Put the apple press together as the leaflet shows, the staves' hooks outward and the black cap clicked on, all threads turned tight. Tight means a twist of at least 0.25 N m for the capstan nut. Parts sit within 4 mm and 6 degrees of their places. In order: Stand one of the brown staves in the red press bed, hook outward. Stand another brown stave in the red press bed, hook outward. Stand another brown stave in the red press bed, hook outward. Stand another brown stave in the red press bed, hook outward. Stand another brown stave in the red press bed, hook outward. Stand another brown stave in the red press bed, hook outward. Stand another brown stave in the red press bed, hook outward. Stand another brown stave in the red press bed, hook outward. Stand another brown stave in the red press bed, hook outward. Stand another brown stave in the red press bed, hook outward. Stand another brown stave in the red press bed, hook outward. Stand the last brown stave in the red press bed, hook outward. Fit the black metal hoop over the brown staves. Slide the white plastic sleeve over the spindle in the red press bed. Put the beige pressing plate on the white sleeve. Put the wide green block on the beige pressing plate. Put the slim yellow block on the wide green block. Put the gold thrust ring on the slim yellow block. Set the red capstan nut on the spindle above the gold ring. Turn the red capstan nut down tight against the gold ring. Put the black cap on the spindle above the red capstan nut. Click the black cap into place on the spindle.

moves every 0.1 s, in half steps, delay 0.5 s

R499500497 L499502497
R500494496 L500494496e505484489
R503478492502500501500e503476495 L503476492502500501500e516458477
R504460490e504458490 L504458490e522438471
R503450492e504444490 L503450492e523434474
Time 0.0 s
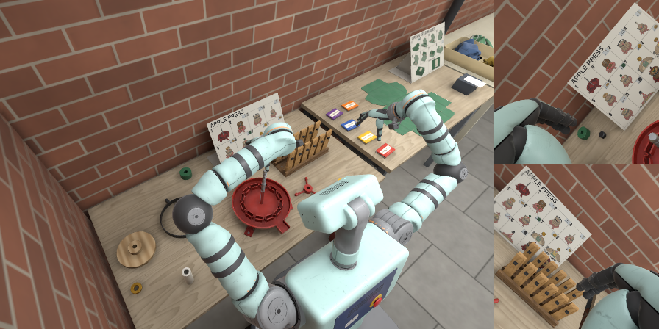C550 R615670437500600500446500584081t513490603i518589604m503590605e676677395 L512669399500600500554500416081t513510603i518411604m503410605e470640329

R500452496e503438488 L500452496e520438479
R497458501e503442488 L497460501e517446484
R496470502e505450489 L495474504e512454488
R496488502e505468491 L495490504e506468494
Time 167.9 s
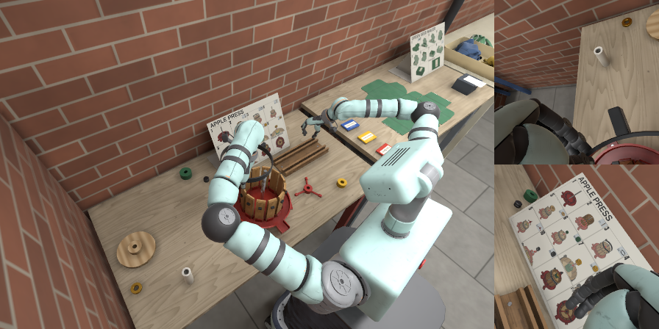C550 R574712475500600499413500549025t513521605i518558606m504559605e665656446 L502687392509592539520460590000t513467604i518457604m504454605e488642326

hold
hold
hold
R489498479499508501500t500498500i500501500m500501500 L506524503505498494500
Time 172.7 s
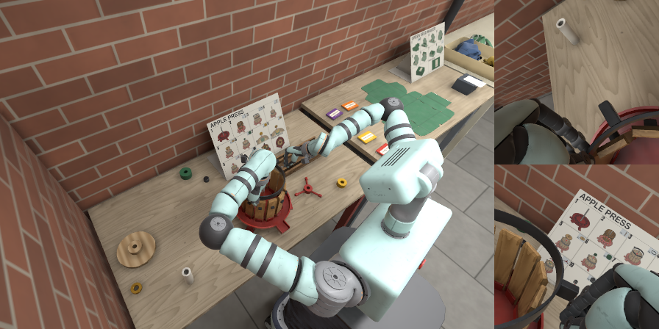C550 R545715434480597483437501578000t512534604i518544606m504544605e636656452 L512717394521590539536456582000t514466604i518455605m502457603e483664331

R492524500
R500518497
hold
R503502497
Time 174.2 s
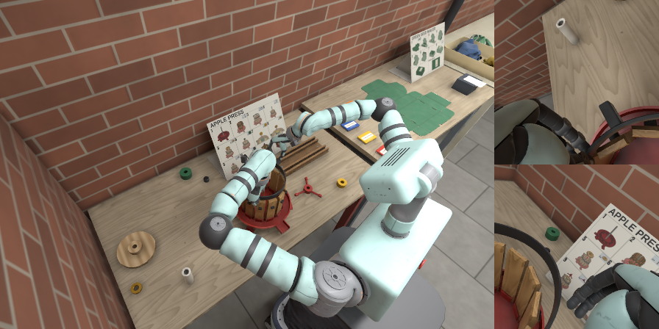C550 R534710440493596473421512560028t512519604i517559605m504559605e628657452 L512717394521590539536456582000t513466603i518455605m502456603e483664331

R514524491505506507500t500502500i500498500m500498500
R505534494502502504500t501504500i500497500
R503536497t500502500i500499500
R501524499t500504499i500498499m500498499
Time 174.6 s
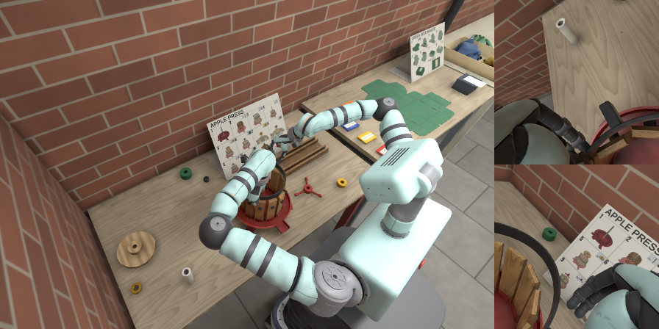C550 R536711439488597477423506563028t512519604i517559605m504559605e631657452 L512717394521590539535456582000t513466603i518456605m502456603e483664331

Rt500499500i501500500m500500499 Lt499463474m502513492
Rm500501500
Rt500500501i500499501m500498501
Rt500503500i500496500m500496500 Lt498463474i498523486m500512493
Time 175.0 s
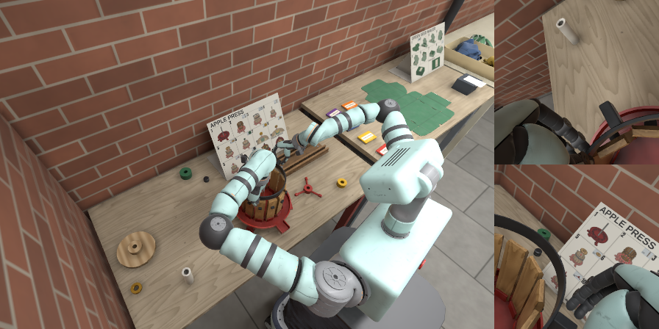C550 R537717439484596479424502565024t513522604i517557605m504558605e633661453 L512717394521590539536456582000t513466603i518456605m502456603e483664331

Rt500505500i500495500m500495500
Rt500505500i500494500m500495500
Rt500499500i500495500m500495500
Ri500494500m500495500
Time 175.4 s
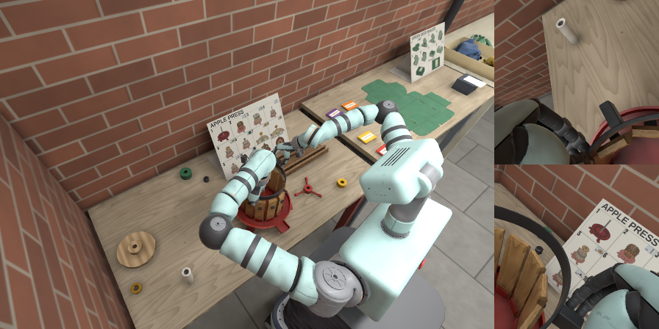C550 R537718439484596479424502565023t513521604i518557605m504557605e633661453 L512717394521590539535456582000t513467604i518456605m505456604e483664331

Ri500494500m500495500
Ri500494500m500495500
Ri500494500m500495500
Rt500502500i500497499m500499500
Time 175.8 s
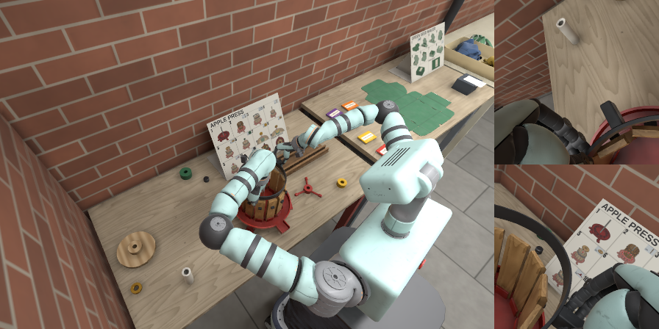C550 R537718439484596479424502565013t513525605i518551606m504551605e633661453 L512717394521590539535456583000t512467603i518456604m505455604e483664331

Rt501507499i499496498m500500499 Lt501462475m500512494
Rt501513497i499495497m500499498
Rt502516496i499495497m500498498
Ri500495497 Lt502462474m503513492
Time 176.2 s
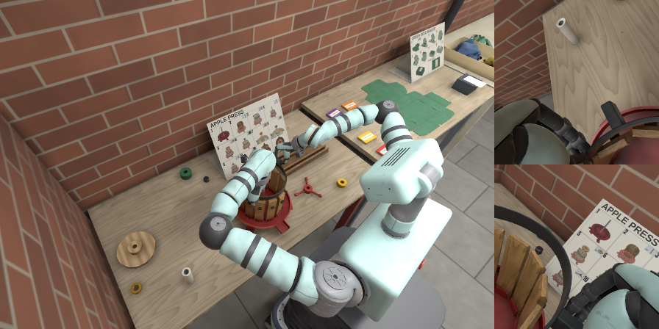C550 R537718439484596479424502565011t512522605i518545606m504545605e633661453 L512717394521590539535456583000t512467603i518456604m505455604e483664331

Rt502516496i500492497m500497500 L503498497503502500500
hold
L501500499m501512493
L500502500500500500500t501470483i498517491m501509495
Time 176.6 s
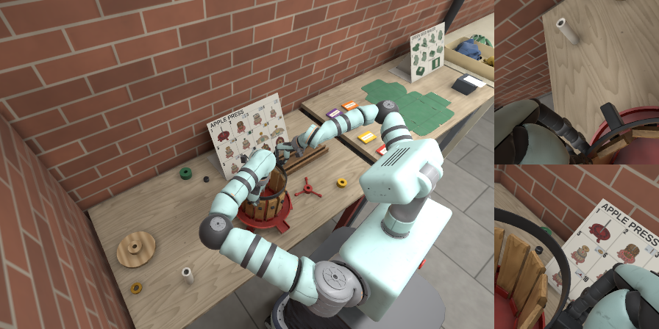C550 R537718439484596479424502565008t512523605i517542605m504544604e633661453 L512717394521590539535456583000t510467603i517456604m501457603e483665331

L501502499t499489496i499506498m500504499
Lt499500500i500499500m499500500
Lt498501500i499499500m498499500
Lt499501500i500499500m500498500
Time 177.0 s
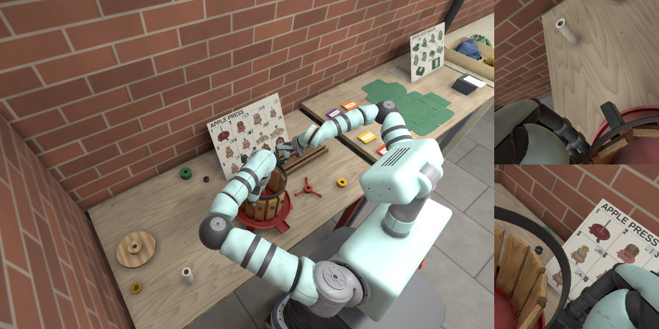C550 R537718439484596479424502565007t513523605i519542605m503543605e633661453 L513717394521590539536456582000t511467604i518456604m504456604e483664331

Lt499502499i500499499m500497500
Lt500506499i500495499m500493500
Lt501512500i500487500m499488501
Li500487500
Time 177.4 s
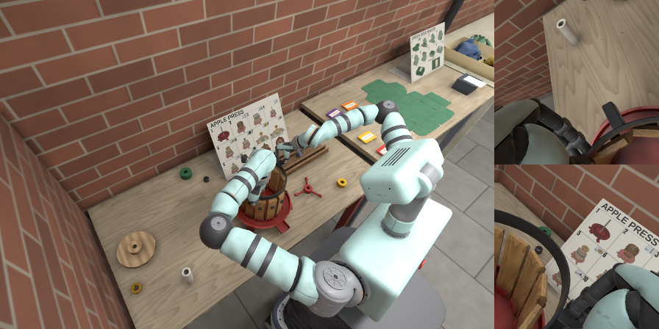C550 R537718439484596479424502566007t513523605i519543606m503543605e633662453 L512717394521590538536456583002t512469604i518454605m504455604e483664331

Rt500515496m500497498 Li500492501m500493501
hold
Lt500501500
hold
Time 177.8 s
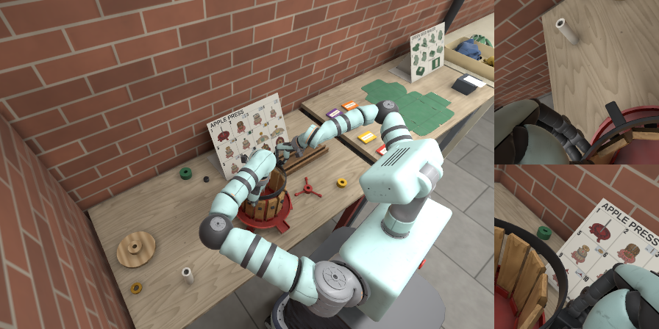C550 R537718439484596479424502565008t513523605i519543606m503543605e633662453 L513717394521590539536456582014t512475604i518448605m504448604e483665331

hold
hold
hold
L501496499
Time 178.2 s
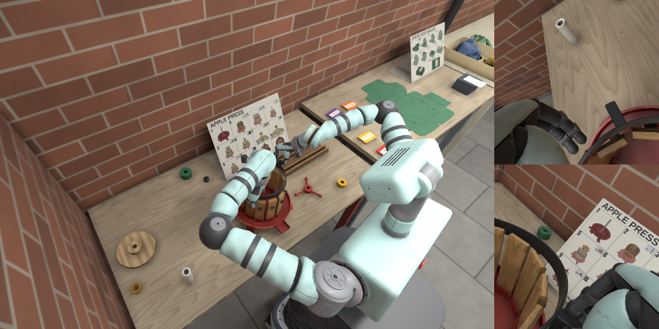C550 R537718439484596479424502565007t513523605i519543606m503543604e633661453 L513717394521590539536456582028t512481604i518440605m504441605e483665331

L501468499
L501438499
L501428499
L500434497
L500462497
L501488499
